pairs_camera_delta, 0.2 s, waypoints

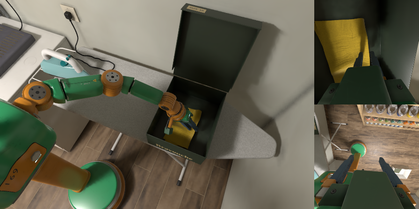R -251 337 330, 2 47 88, -40 81 -43, 80. L 154 103 865, 51 49 70, 78 7 -62, 22. Camera 1722, -2 -47 -88

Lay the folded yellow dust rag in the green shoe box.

R: position x=+0 y=-1 z=+0 | L: position x=+3 y=-4 z=-9 rotation rx=-0.1 ry=+0.0 rz=+0.0 grip=+2
